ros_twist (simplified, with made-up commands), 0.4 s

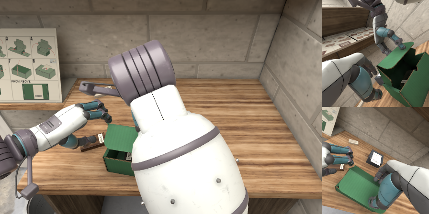R 582 -40 979, -11 0 -99, 99 7 -11, 55, tips 21 20 153, 30 95 155, 6 96 155. L 584 115 951, 64 -19 -75, -64 40 -65, 52, tips 21 -21 153, 29 -94 155, 6 -93 154. Base. Camera 236 -166 1379, 73 20 -65, 25 -97 -1

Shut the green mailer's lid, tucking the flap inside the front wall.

right_twist: {linear: {x: -0.002, y: -0.001, z: -0.013}, angular: {x: 0.00, y: -0.17, z: -0.02}}
right_gripper: {position: 0.051}
right_thumb: {thumb_x: 0.000, thumb_y: 0.008, thumb_z: 0.000}
right_index: {index_x: 0.000, index_y: -0.004, index_z: 0.000}
right_middle: {middle_x: 0.000, middle_y: -0.003, middle_z: 0.001}
left_twist: {linear: {x: -0.001, y: 0.000, z: 0.001}, angular: {x: 0.00, y: 0.00, z: 0.00}}
left_gripper: {position: 0.051}
left_thumb: {thumb_x: 0.000, thumb_y: 0.000, thumb_z: 0.000}
left_index: {index_x: 0.000, index_y: 0.000, index_z: 0.000}
left_middle: {middle_x: 0.000, middle_y: 0.000, middle_z: 0.000}
cmd_vel: {linear: {x: 0.000, y: 0.000}, angular: {z: 0.000}}
